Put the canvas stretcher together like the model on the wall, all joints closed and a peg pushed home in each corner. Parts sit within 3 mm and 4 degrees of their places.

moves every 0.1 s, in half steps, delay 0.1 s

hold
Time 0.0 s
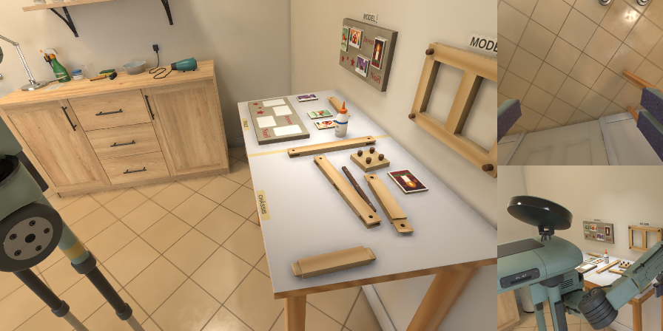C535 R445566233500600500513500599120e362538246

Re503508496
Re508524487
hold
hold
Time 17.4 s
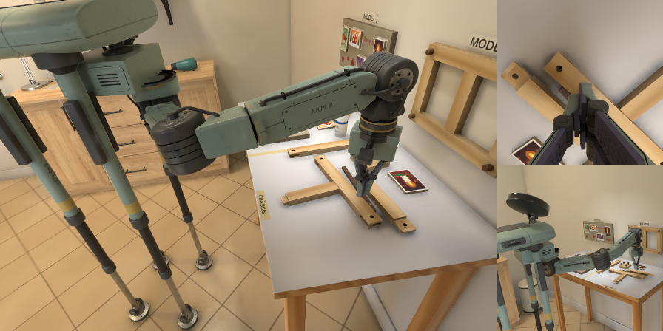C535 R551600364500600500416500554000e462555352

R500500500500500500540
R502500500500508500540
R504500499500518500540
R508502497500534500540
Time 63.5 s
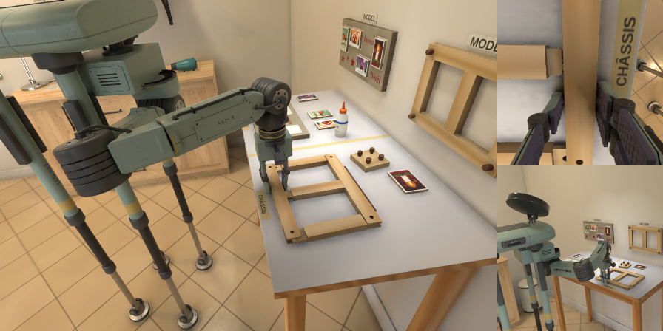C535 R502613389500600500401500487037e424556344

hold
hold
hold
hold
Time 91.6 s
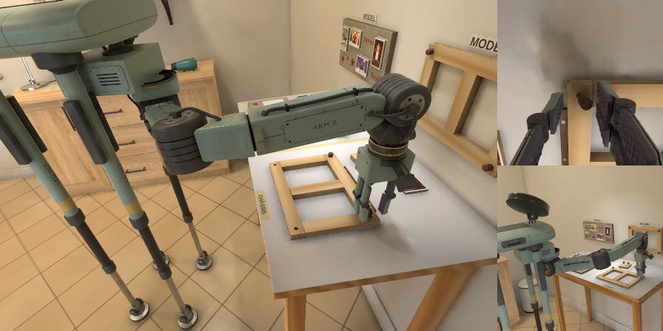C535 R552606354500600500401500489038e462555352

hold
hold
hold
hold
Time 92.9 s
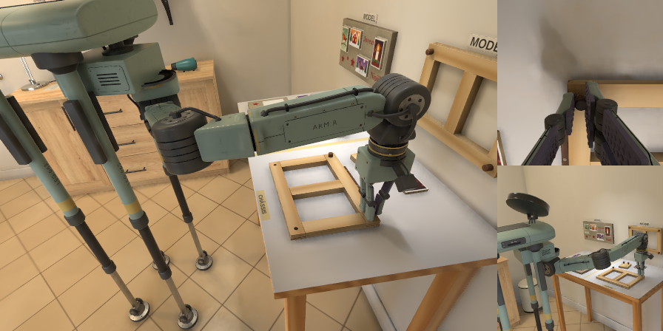C535 R552606354500600500401500489011e462555352

R500534500
R500536500
R500530500e500508498
R500534500
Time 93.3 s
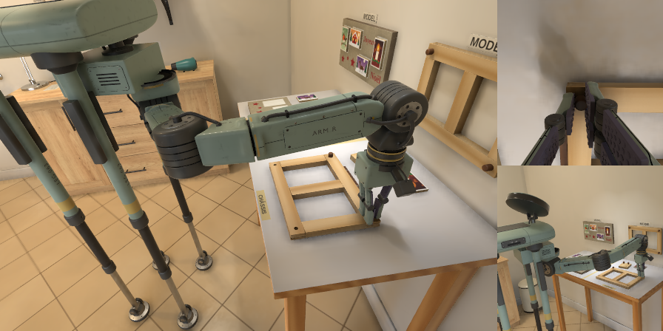C535 R552609354500600500401500489011e462557352

hold
hold
R500524500
R500516500
R500506500
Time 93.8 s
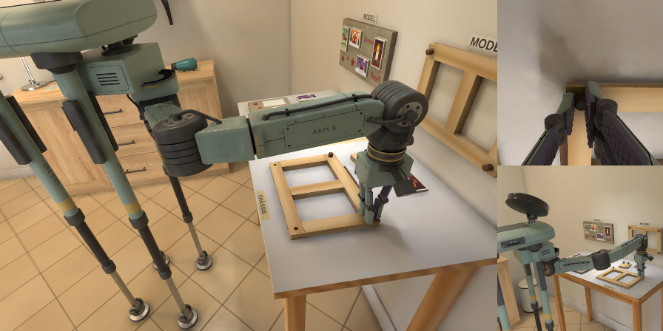C535 R552609354500600500401500489011e462556352

R500498500
R500496500
hold
hold
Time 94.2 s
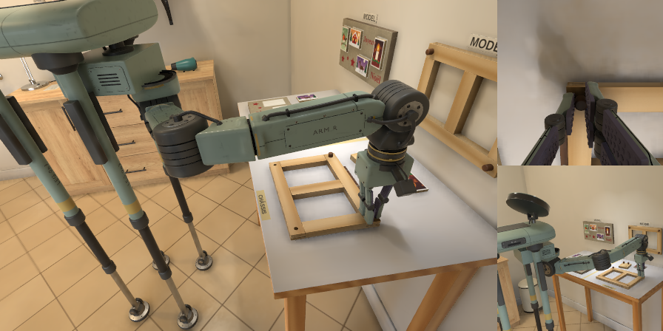C535 R552609354500600500401500489011e462556352

hold
R500500500500500500510
R500502500
R500504500
R500504500500500500507
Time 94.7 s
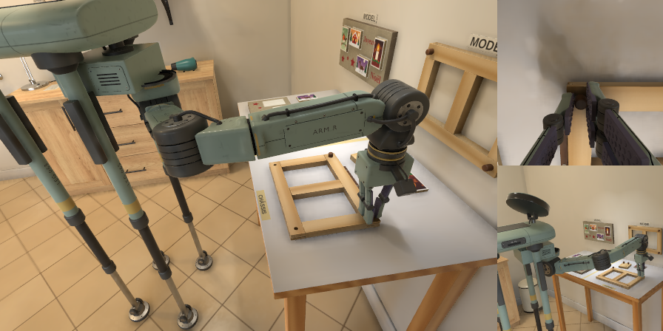C535 R552609354500600500401500489020e462556352

hold
hold
hold
R500494500
R500482500
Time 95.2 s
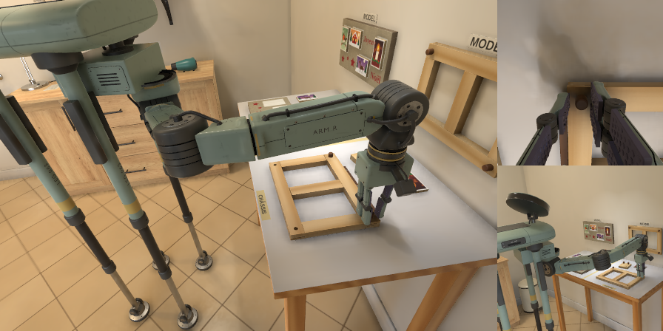C535 R552609354500600500401500489024e462556352

R503466508
R511456521e512474513
R524462545e527472521
R536472570500500500506e540480527
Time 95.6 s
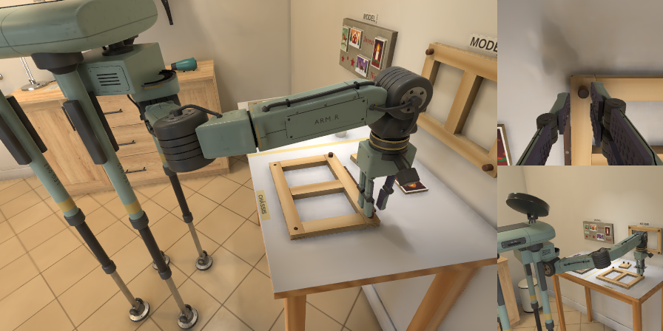C535 R554601357500600500401500489024e465552355

R547486593e553490533
R552494604e562496540
R555498612e567496548
R555500612e568498553
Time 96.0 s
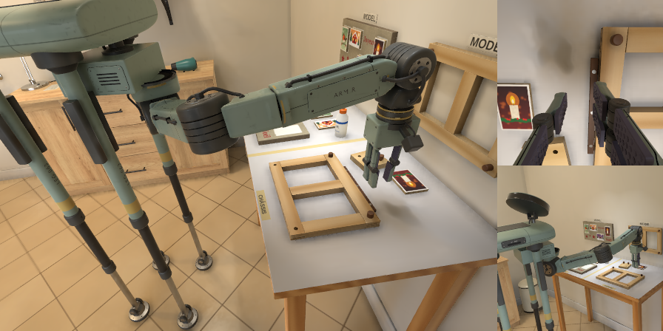C535 R564598378500600500401500489030e478550363

R555500606e564498558
R550504598e560502558
R538512576e544508544
R527518553e530512530
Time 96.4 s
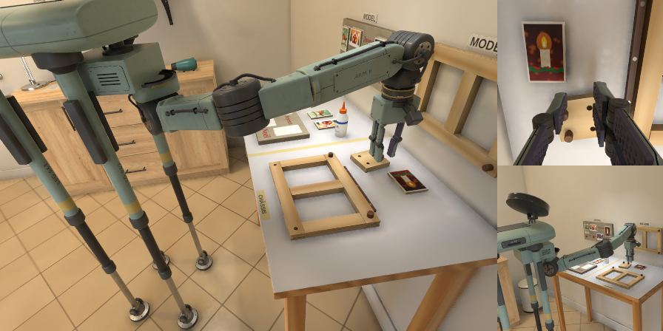C535 R576599400500600500401500489030e491551376

R514520526e514510512
R505518509
hold
R500502500
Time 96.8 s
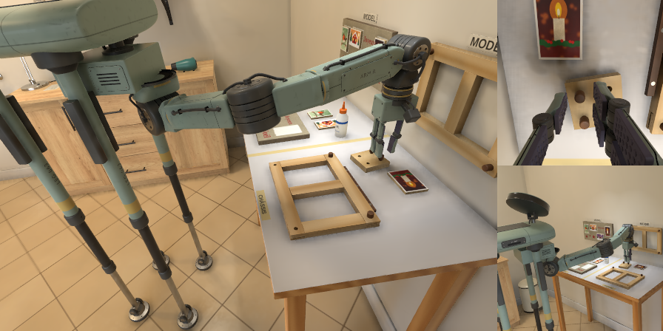C535 R579603405500600500401500489030e493552377

hold
hold
R500504502
R499510504
R499516504
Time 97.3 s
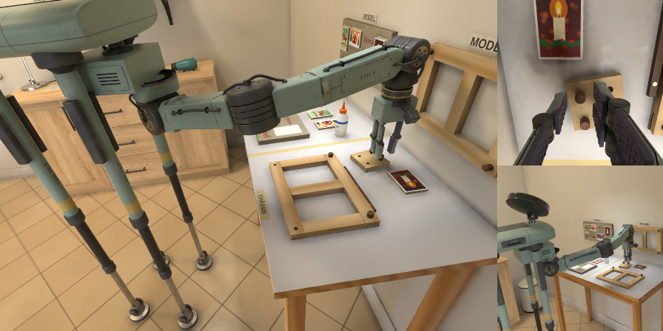C535 R579604406500600500401500489030e493553377

R500520502
R500518500
R500512500
R500506500
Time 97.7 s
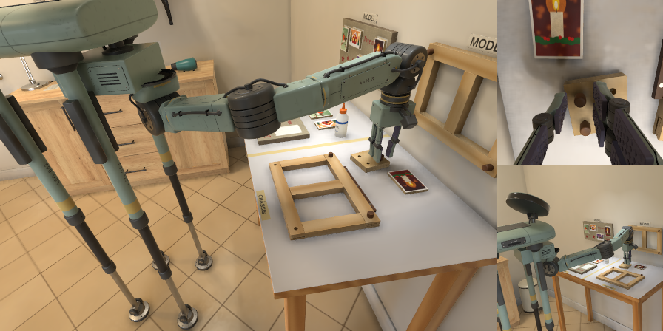C535 R578607406500600500401500489030e493555376

hold
hold
R500498500500500500470
hold
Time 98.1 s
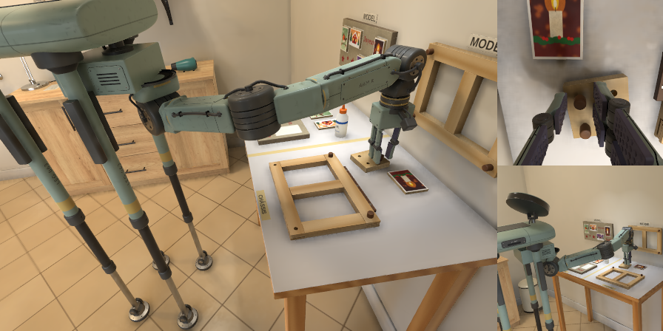C535 R578608406500600500401500489029e493555376

hold
hold
hold
hold
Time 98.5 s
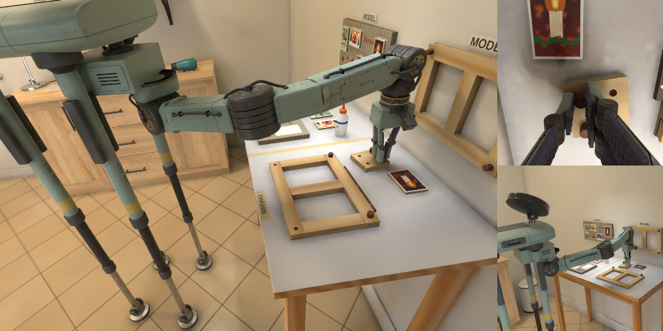C535 R578608406500600500401500489012e493555376

hold
hold
hold
hold
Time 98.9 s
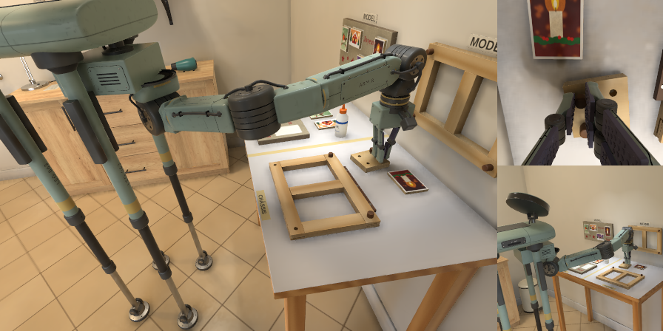C535 R578608406500600500401500489011e493555376

R500492500
R498480500
R492464501
R480456501e487472494
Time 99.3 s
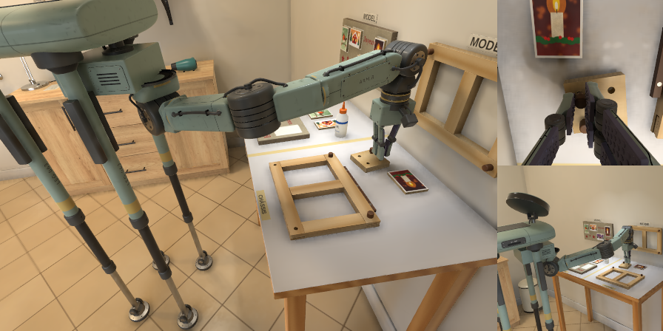C535 R578603406500600500401500489011e493553376

R454460502e468470474
R428472504e452476456
R404486503e434482442
R384496506e421488436
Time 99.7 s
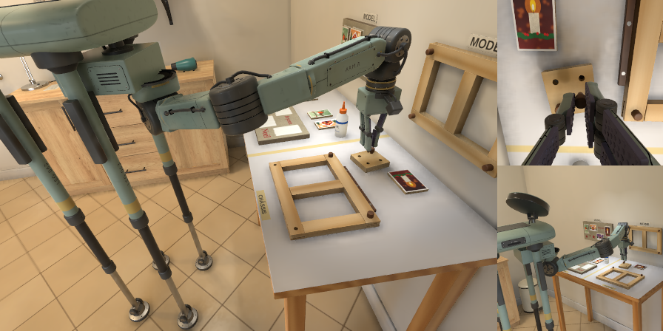C535 R563597407501600500401501489011e482547368

R374500507e415490439
R374500507e416490449
R374502505e413492453
R374502507e414496459
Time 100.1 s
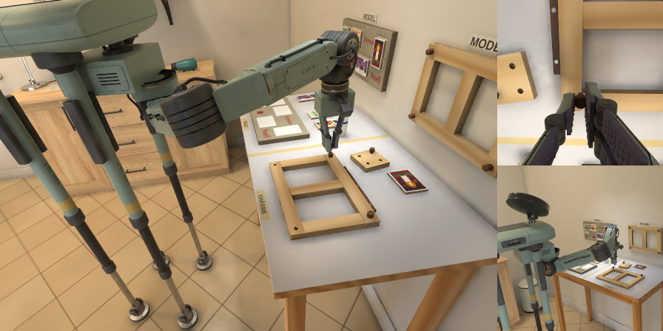C535 R532597409502600500401502489011e462545355

R378502506e415496467
R380504506e415500471
R402508505e431504479
R422512504e443508483
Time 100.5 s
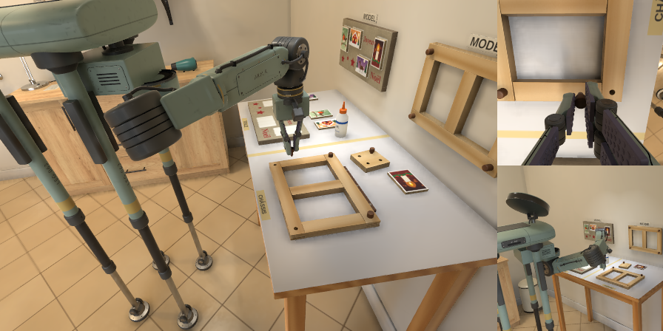C535 R511598410501600500401501489011e444545349

R454512502
R478512501
hold
R498502500
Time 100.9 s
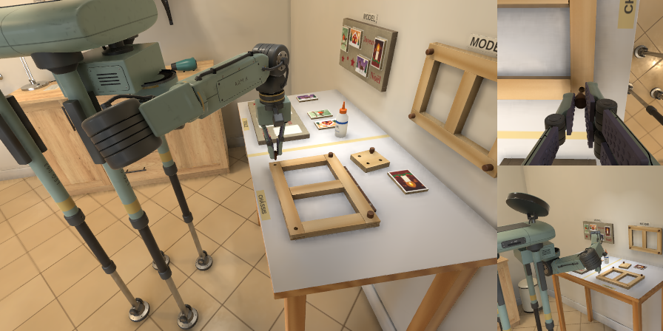C535 R504600410500600500401500489011e439546348

hold
hold
R500506500
R500512502
R500518502
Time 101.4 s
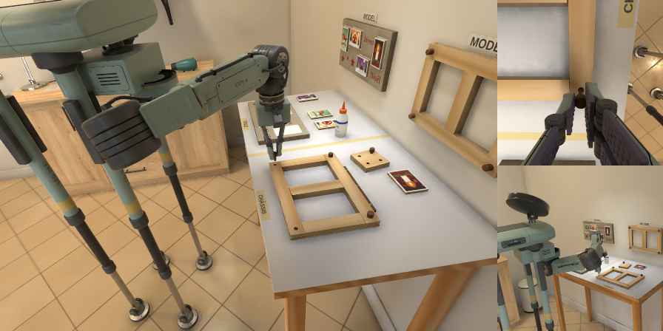C535 R504601410500600500401500489011e439547347

R500520502
R500522502
R498522500
R498524500e498504498
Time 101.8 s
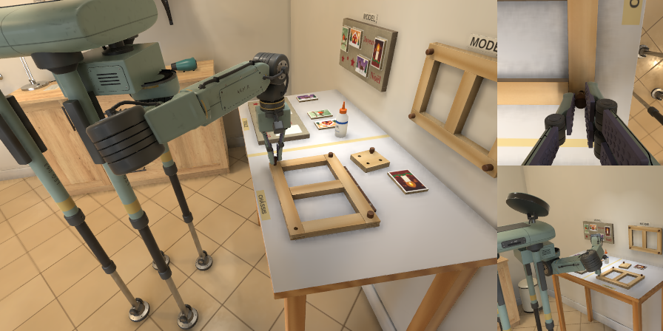C535 R504606411500600500401500489011e440549347

R500526500
R500528500
R500530500
R500528500
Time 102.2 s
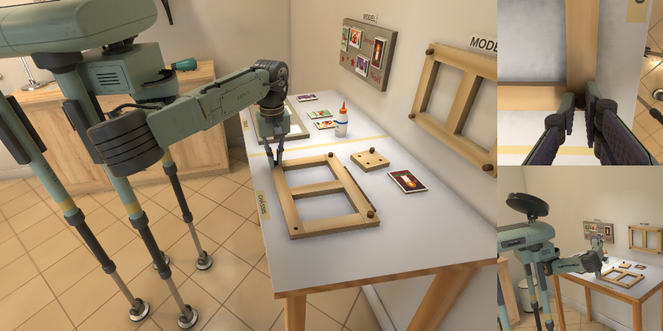C535 R504609411501600500401501489011e440550347

R500528500
R500528498
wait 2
R500520500
R500512500
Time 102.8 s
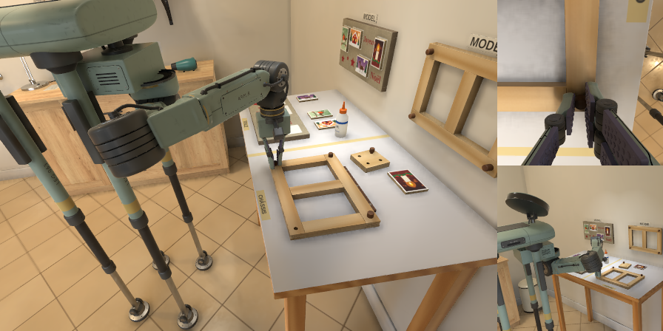C535 R504609411500600500401500489011e441550347

R500504500
R500496498
hold
R500496500
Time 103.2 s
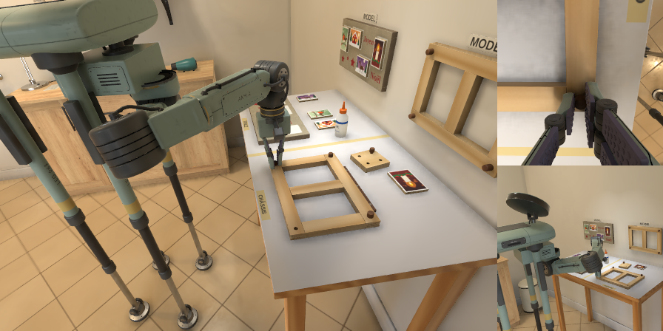C535 R504609411500600500401500489011e440551346

hold
hold
R500502500500500500510
hold
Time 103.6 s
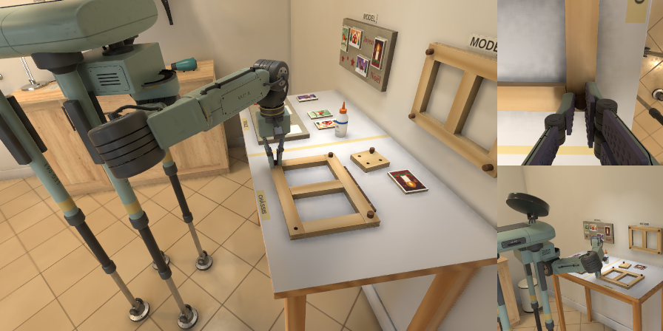C535 R504609411500600500401500489011e440550346

R500504500
R500504500500500500509
hold
hold
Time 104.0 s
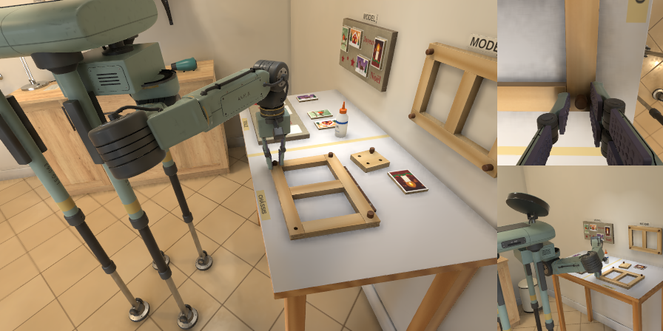C535 R504609411500600500401500489024e440551346

hold
R500492500
R502482500e499486504
R510466501e505478507
R522458501e515478510
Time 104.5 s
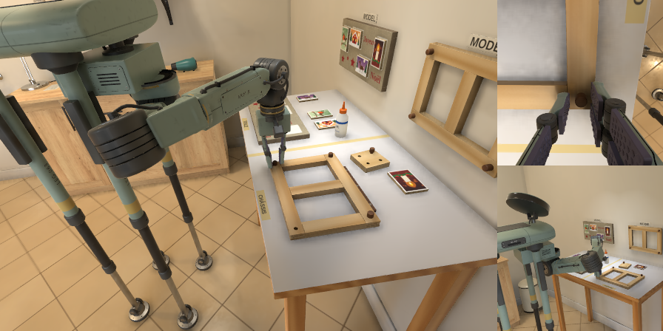C535 R504606411500600500401500489024e441548347

R549464504e540482515
R577472506500500500506e563484522
R604486506e583490529
R620494506e594498536
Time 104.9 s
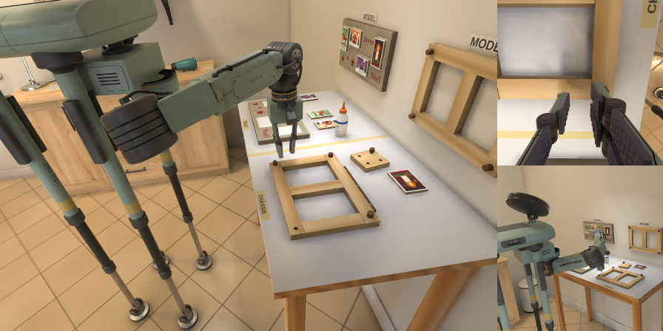C535 R518599412500600500401500490028e453545352

R624498508e596504542
R626500509e593506548
R626500509e590506554
R624500508e587510559
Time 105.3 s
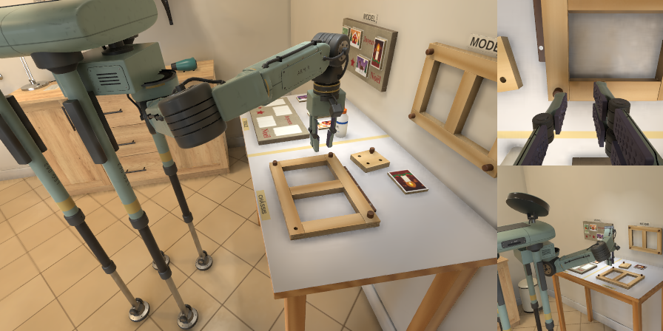C535 R545598413499600500401499489030e474546362

R622502506e583512563
R612506507e573512565
R590514506
R561522504
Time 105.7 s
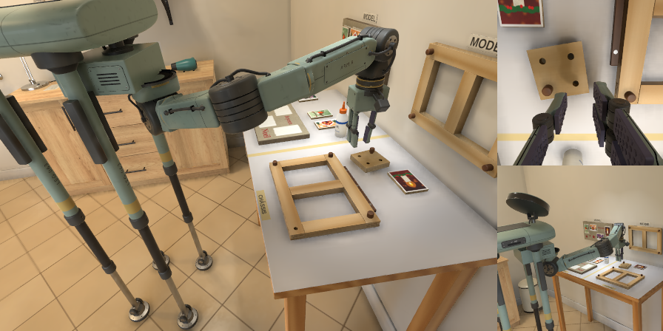C535 R570599415499600501401499489030e491549376

R534522499
R512518500
R502510500
hold
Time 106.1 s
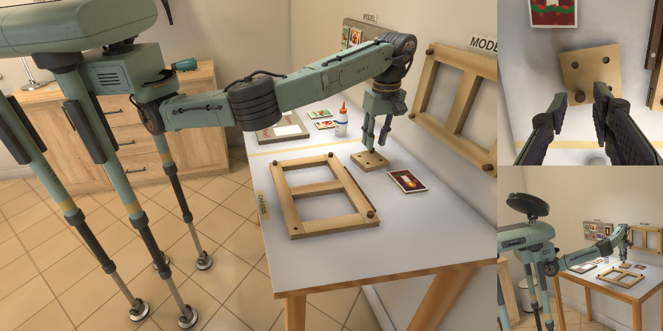C535 R576603415500600500401500489030e494551378

hold
hold
R500504502
R499510504
R499518504
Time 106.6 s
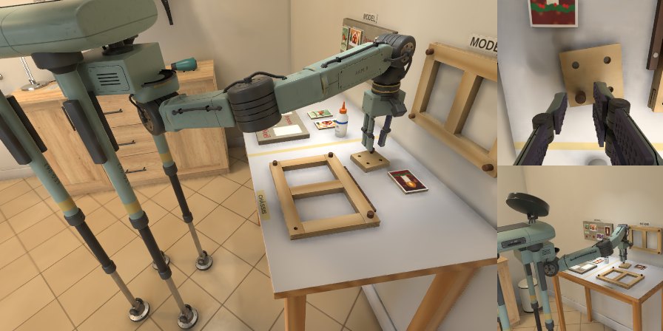C535 R576604415500600500401500490030e494552378

R500520502
R500516502
R500512500
hold
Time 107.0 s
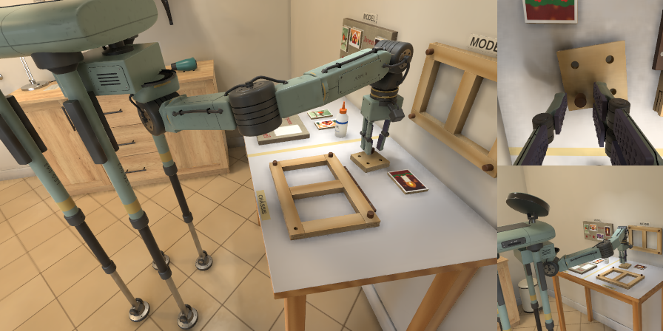C535 R576607416500600500401500489030e494554378

R500502500
R500500500500500500470
hold
R500500500
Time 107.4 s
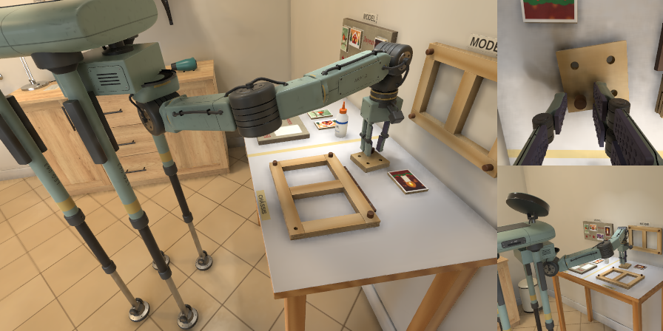C535 R576608416500600500401500489024e494554378

hold
hold
hold
hold
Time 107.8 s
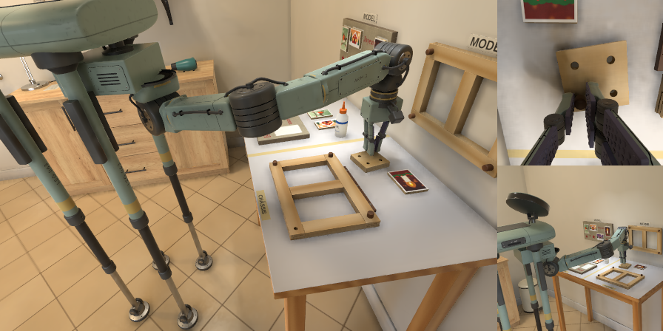C535 R576608416500600500401500490012e494554378

hold
hold
hold
R500492500
